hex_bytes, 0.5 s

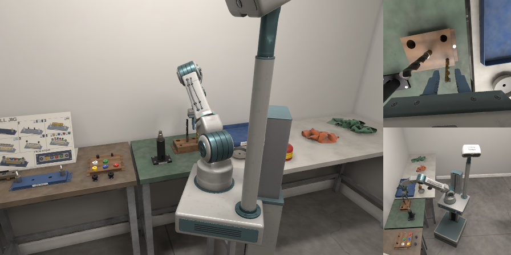R 37 647 1513, 0 100 1, 98 0 22, 32. Base. Camera 801, 0 39 92, 100 -1 0

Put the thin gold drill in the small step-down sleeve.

80C80C7F5800800800FEF800800800
